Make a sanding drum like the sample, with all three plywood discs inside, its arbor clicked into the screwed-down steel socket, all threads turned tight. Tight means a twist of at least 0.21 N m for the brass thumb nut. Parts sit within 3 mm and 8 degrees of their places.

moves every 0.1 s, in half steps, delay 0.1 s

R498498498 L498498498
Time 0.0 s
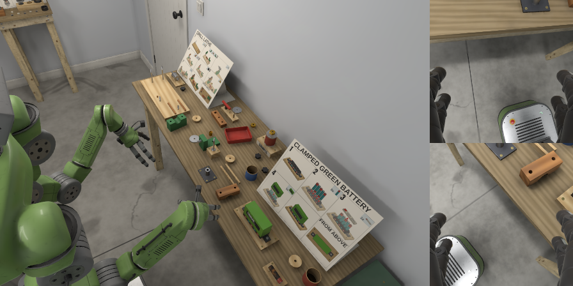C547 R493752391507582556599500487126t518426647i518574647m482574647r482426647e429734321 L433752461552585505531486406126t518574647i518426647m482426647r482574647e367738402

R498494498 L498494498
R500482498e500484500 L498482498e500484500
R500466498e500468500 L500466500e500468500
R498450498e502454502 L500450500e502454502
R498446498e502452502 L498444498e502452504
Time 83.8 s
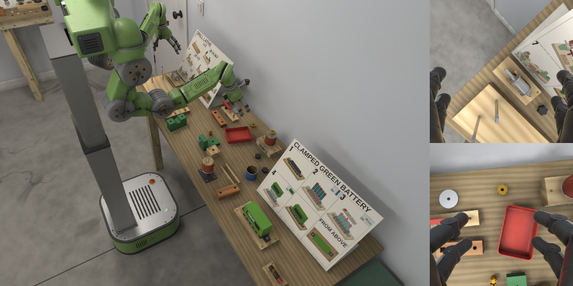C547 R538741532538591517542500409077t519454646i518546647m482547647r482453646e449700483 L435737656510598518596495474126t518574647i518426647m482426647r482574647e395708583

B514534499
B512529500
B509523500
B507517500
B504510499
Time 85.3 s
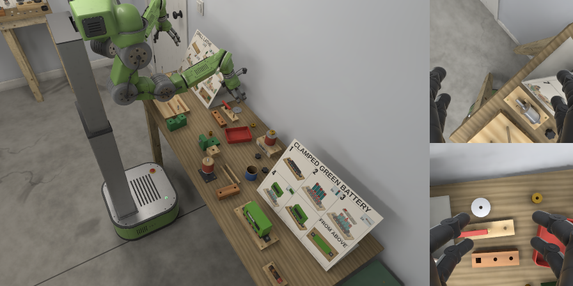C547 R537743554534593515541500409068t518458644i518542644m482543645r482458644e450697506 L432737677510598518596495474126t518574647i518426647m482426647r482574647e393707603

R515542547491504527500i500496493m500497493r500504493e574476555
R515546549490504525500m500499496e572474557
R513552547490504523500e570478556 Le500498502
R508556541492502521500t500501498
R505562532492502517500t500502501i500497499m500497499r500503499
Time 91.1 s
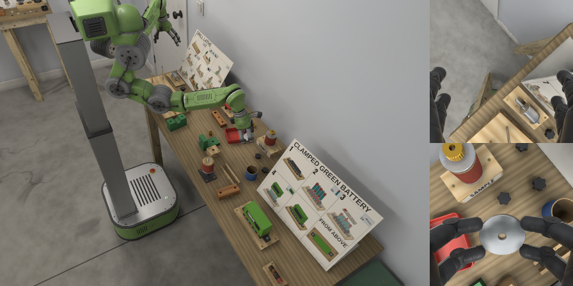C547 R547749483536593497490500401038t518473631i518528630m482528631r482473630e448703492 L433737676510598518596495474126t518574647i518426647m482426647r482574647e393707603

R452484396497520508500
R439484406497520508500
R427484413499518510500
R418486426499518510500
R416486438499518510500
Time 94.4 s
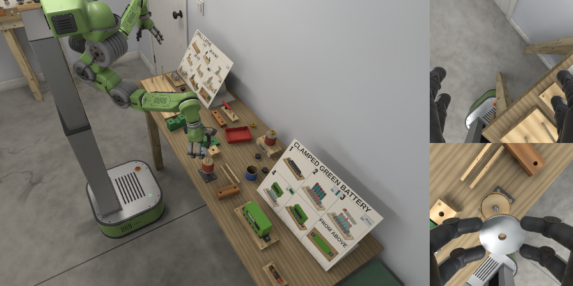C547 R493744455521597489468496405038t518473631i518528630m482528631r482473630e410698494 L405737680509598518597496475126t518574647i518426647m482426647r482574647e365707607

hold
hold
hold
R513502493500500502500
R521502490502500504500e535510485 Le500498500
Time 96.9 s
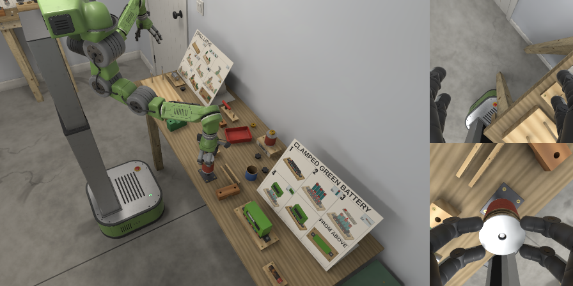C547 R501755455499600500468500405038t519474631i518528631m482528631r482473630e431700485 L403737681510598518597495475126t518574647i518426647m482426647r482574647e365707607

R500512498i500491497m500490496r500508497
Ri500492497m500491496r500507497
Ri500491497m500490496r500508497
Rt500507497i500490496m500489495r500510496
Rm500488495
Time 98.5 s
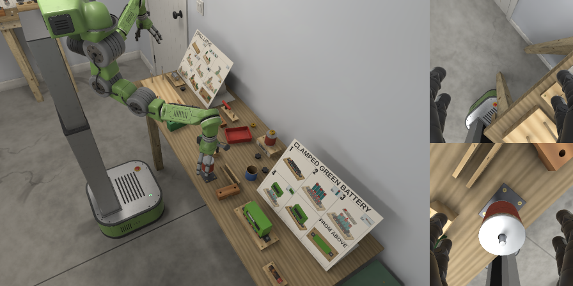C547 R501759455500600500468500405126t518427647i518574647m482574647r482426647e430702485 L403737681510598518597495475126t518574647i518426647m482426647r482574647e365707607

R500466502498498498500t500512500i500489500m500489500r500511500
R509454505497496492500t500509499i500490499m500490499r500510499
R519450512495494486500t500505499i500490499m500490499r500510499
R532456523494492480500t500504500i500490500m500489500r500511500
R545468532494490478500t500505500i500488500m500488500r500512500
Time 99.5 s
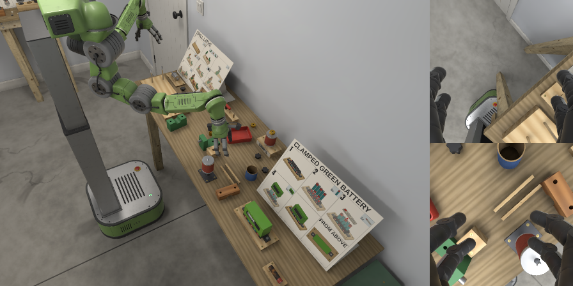C547 R520747468524597494483498402073t518452647i518540647m482540647r482460647e432702489 L403737681510598518597495475126t518574647i518426647m482426647r482574647e365707607

R562512562499484492500t500509500i500489500m500489500r500511500
R561512564501484494500t500510500i500495500m500495500r500505500
R559512569502484496500t500512500i500496500m500496500r500504500
R557512569502484496500t500505500
R555510571502484496500t500506499i500487497m500487497r500513497
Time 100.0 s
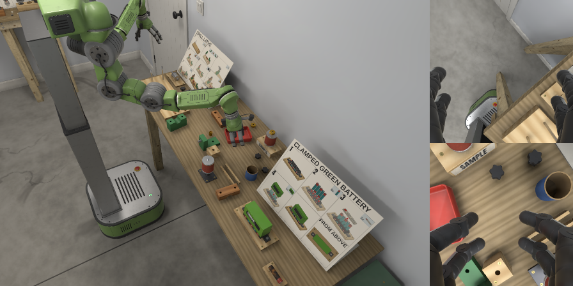C547 R537751484529596498497498400046t518467647i518529647m482529647r482471647e442701493 L403737681510598518597495475126t518574647i518426647m482426647r482574647e365707607

R551512573502486496500t500502500i500499500m500499500r500501500
R548512576501486494500t500503499i500497499m500497499r500503499
R544512578501484490500t500503500i500505501m500505501r500495501
R542510578503484488500
R538510581503486488500
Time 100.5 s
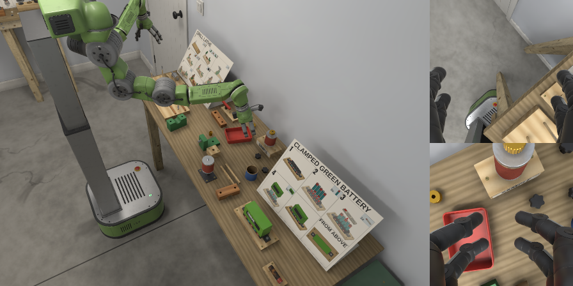C547 R551754503534594502510499401037t518472646i518525646m482525646r482475646e452698499 L404737681510598518597495475126t518574647i518426647m482426647r482574647e365707607

R536510581503486488500
R534512583503486486500
R530512583505486485500
R526514582505486487500
R523516576503488490500
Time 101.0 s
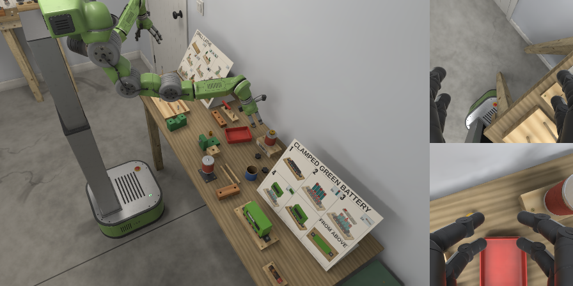C547 R561757525543590509522499403038t518473646i518527646m482527646r482473646e457698506 L404737681510598518597495475126t518574647i518426647m482426647r482574647e364707607

R519520567503490490500
R514524557503492492500
R508530537503494494500
R502530518
R498522504502498498500
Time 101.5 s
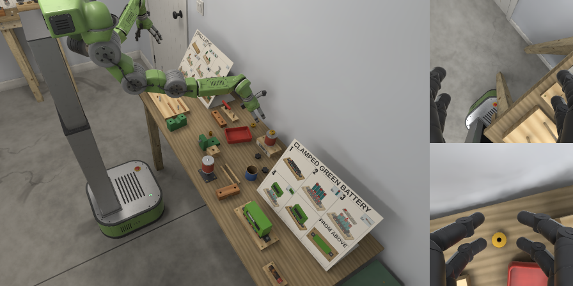C547 R566763539547587514529500404038t518473646i518527646m482527646r482473646e461697512 L403737681510598518597495475126t518574647i518426647m482426647r482574647e364707607

hold
hold
hold
R496512500e506486503
R494528501e509490505
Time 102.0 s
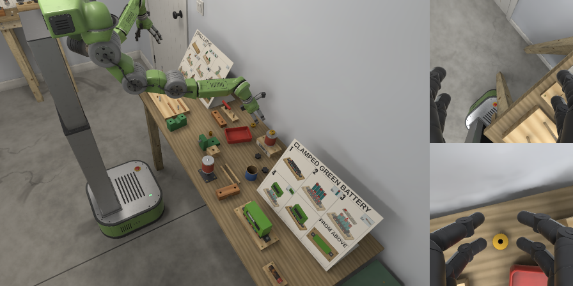C547 R565766539548587515530500405038t518473646i518527646m482527646r482473646e461698512 L403737681510598518597495475126t518574647i518426647m482426647r482574647e364707607

R494544501
R494550501t500502500i500498500m500498500r500502500
R496538500t500504500i500495500m500496500r500504500
R496526498m500496500r500504500
R496512498t500504500i500495500m500496500r500504500
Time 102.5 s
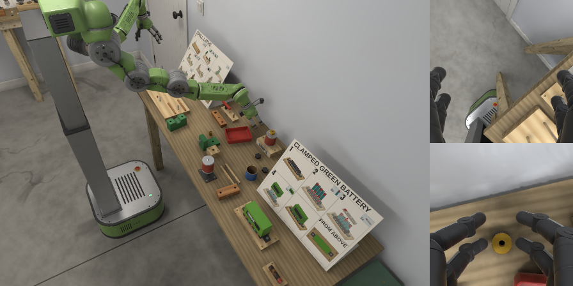C547 R565776540548587515530500405033t518476646i518524646m482525646r482475646e463697513 L404737681510598518597495475126t518574647i518426647m482426647r482574647e364706607

Rt500504500i500496500m500496500r500504500
Rt500500501i500499500m500499500r500501500
Rt500505498i500491497m500491497r500509497
Rt500512496i500482494m500482494r500518494
Rt500515494i500479491m500478491r500522491
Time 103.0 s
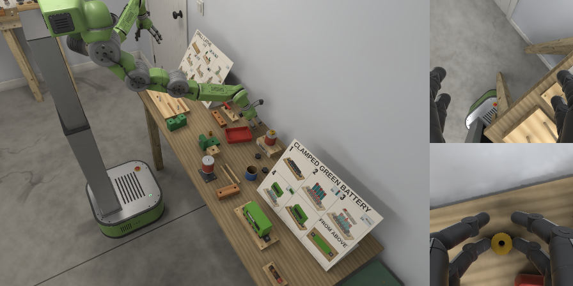C547 R565777540548587515530500405020t518481645i518517645m482520646r482480646e463698513 L403737681510598518597495475126t518574647i518426647m482426647r482574647e364706607

Rt500509497i500487495m500481493r500520493
Rt500491504i500514505m500500501r500500501
hold
Rm500500501r500500501
Ri500506502
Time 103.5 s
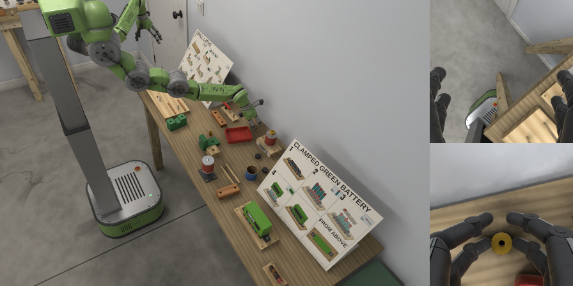C547 R565777540548587515530500405018t518482646i518516645m482521647r482479647e463698513 L403737681510598518597495475126t518574647i518426647m482426647r482574647e364706607

R498498500r500502500
Rm500498500
hold
Rm500497500r500502500
R498486498
R498468498m500497499r500503499
R495440492m500497499
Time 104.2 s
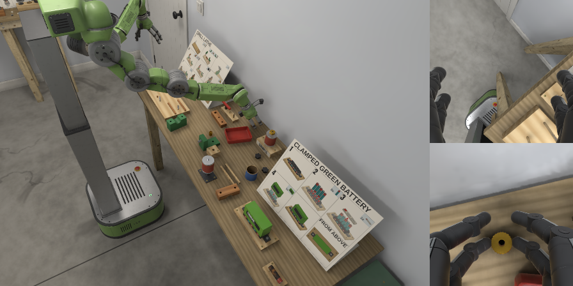C547 R565776540548587515530500405023t518481647i518519647m482521648r482479648e463697513 L404737681510598518597495475126t518574647i518426647m482426647r482574647e364706607

R492414485m500496499
R488406463500502500500m500496499
R482416435500506502500m500496498r500504499e473502470
R471442410500508502500e466514463
R466464397500508502500e462520460
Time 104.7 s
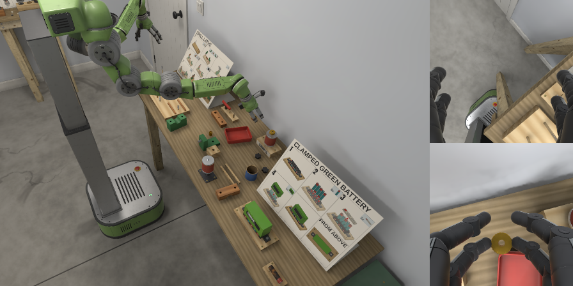C547 R562756531548587514527500404023t518480647i518519647m482520647r482479647e457698509 L403737681510598518597495475126t518574647i518426647m482426647r482574647e364706607

R461480393498508502500r500504498
R457484392498508502500m500496499r500505498
R452486394500508500500
R446486397500508500500
R442486399500508502500m500495499
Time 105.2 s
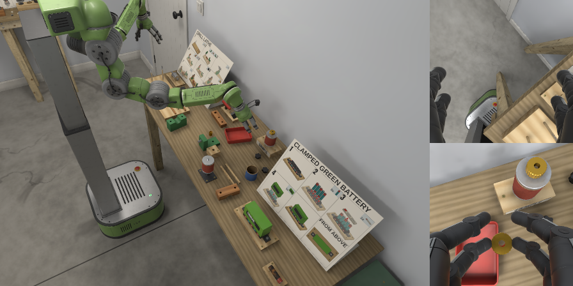C547 R551751504549587511521500402023t518480647i518519647m482520647r482480647e445703498 L404737680510598518597495475126t518574647i518426647m482426647r482574647e364706607

R438484402500510502500
R434486404500510502500r500505499
R429486406498510500500
R425484409498510500500
R421484413500510500500m500494498
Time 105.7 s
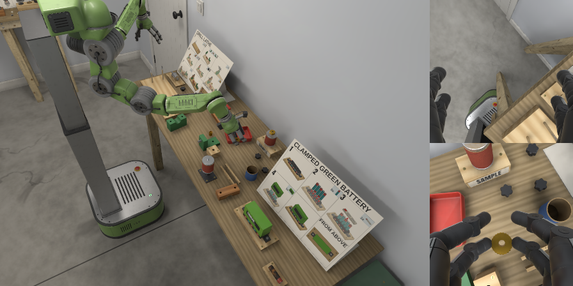C547 R535747480549587506513500401023t518480647i518519647m482520647r482480647e431706492 L404737680510598518597495475126t518574647i518426647m482426647r482574647e364706607

R418484420500508500500
R412486422500510502500r500506498
R411486428500510502500
R413486436500510500500
R427496449498508500500
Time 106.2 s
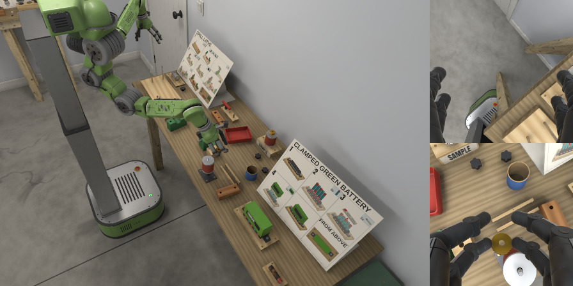C547 R513743461550586503505500400023t518480647i518519647m482520647r482480647e416707491 L403737681510598518597495475126t518574647i518426647m482426647r482574647e364706607

R449512467
R472518483500502502500
R487512493
R496504496500502500500m500494498
R498500498r500507498
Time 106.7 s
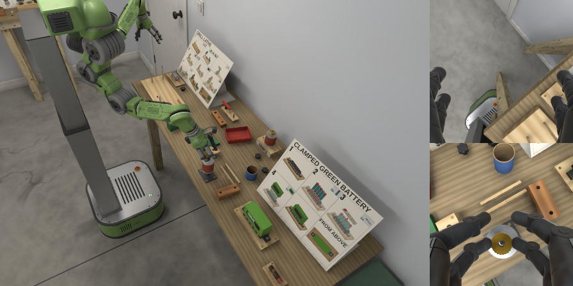C547 R504745455550587501502500400023t518480647i518519647m482520647r482480647e408708493 L403737681510598518597495475126t518574647i518426647m482426647r482574647e365706607

hold
Rm500493498
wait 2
R498506498
R498512498
R496514498
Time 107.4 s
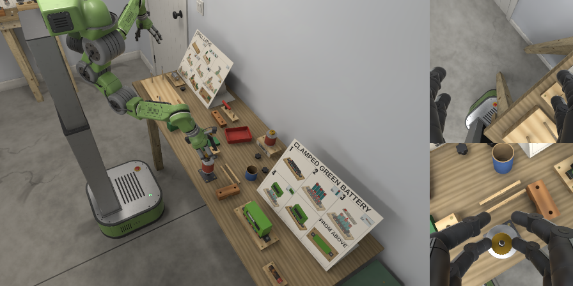C547 R504746455550587500501500400023t518480647i518519647m482520647r482480647e408708493 L403737681510598518597495475126t518574647i518426647m482426647r482574647e364706607

R498512500t500497500i500503500m500496499r500504498
R498508500t500494500i500506500m500500499r500500498
Rm500501499r500499499
Rm500501499r500498499
Rm500501499r500498500
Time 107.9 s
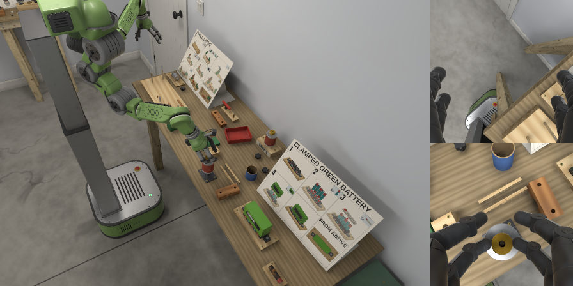C547 R504749455550587500501500400033t518475647i518524647m482521646r482479646e408709494 L403737681510598518597495475126t518574647i518426647m482426647r482574647e364706607

Rm500502500r500497501
Rm500503500r500497501
Rm500503501r500497501
R498500498500494502500
R494504501497460514500e536496476
R492508501493424527500
R492508499487404533500
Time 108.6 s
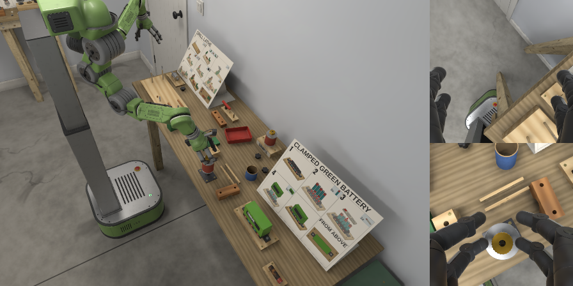C547 R503749456547588505511500401035t518475647i518525647m482525647r482475647e410708492 L403737681510598518597495475126t518574647i518426647m482426647r482574647e364706607

R492506497483400534500
R491504495477398530500
R491502493472398527500
R494500497468400519500
R498496502467402513500
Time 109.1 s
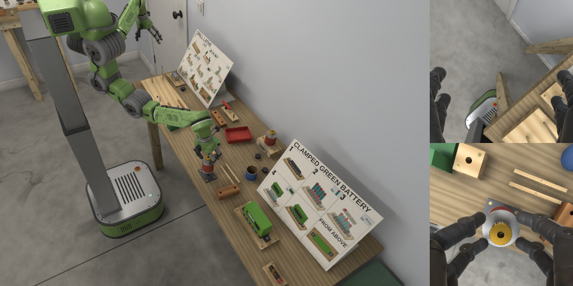C547 R501752455510599514584499445035t518475647i518525647m482525647r482475647e428702483 L404737680510598518597495475126t518574647i518426647m482426647r482574647e365706607

R498498504477402506500
R498496502490400501500
R498500500498400500500
R498500498500400500500
R498500498500400500500
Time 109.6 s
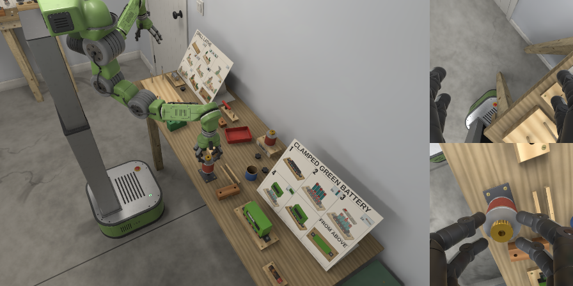C547 R500751455500600500595500530035t518475647i518525647m482525647r482475647e431705485 L403737681510598518597495475126t518574647i518426647m482426647r482574647e364706607

R498498498500400500500
R498498500500398500500
R498498500500398500500
R498500500500400500500
R498498500500400500500
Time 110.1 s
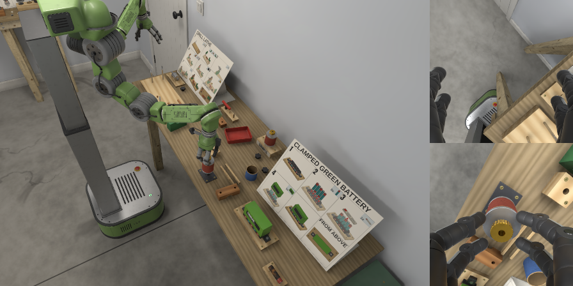C547 R500751455500600500536500593035t518475647i518525647m482525647r482475647e432708484 L404737681510598518597495475126t518574647i518426647m482426647r482574647e364706607

R498498500500400500500
R498500500500400500500
R498500500500400500500
R498498498500400500500e502504500
R498498500500400498500e500500500
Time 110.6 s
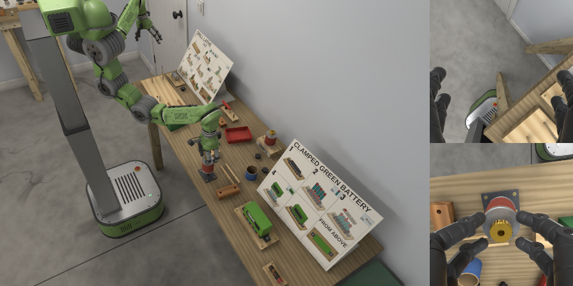C547 R500751455500600500451500587035t518475647i518525647m482525647r482475647e433711484 L403737680510598518597495475126t518574647i518426647m482426647r482574647e364706607

R498498500500400498500e500498502
R498498500498400500500
R498498498498400500500t500503500i500497500m500497500r500503500
R498498500500398500500t500505500i500495500m500495500r500505500
R498500500500406500500t500505500i500495500m500495500
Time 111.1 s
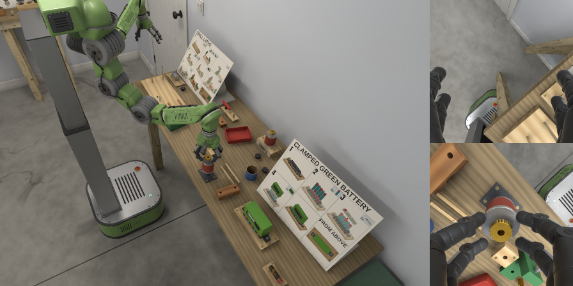C547 R501751455500600500401500517034t518475647i518525647m482525647r482475647e433712484 L403737681510598518597495475126t518574647i518426647m482426647r482574647e364706607

R498498500500440500500t500505500i500495500m500495500r500505500
R498498498500476500500t500505500i500495500m500495500r500505500
Rt500505500i500495500m500495500r500505500
Rt500505500i500495500m500495500r500505500
Rt500505500i500495500m500495500r500505500
